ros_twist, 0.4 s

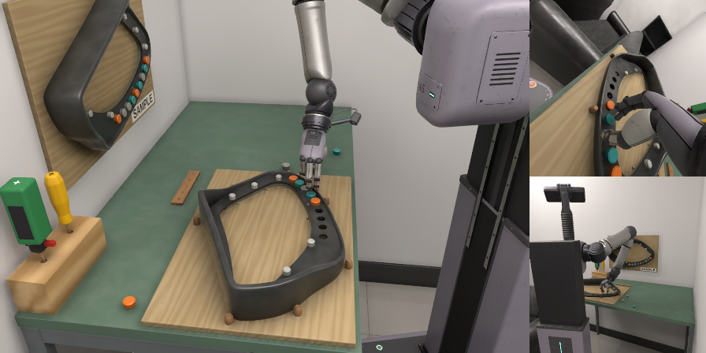R 286 -141 57, 0 0 -100, 41 91 0, 27, tips 13 19 104, 20 58 105, 5 59 106, -8 34 51. Base. Camera 516 745 583, -11 -86 -49, -99 14 -1

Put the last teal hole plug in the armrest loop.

twist: {linear: {x: -0.042, y: -0.193, z: -0.002}, angular: {x: -0.01, y: 0.00, z: -0.02}}
gripper: {position: 0.026}
thumb: {thumb_x: 0.000, thumb_y: 0.000, thumb_z: 0.000}
index: {index_x: 0.000, index_y: 0.000, index_z: 0.000}
middle: {middle_x: 0.000, middle_y: 0.000, middle_z: 0.000}
ring: {ring_x: 0.000, ring_y: 0.000, ring_z: 0.006}
cmd_vel: {linear: {x: 0.000, y: 0.000}, angular: {z: 0.000}}
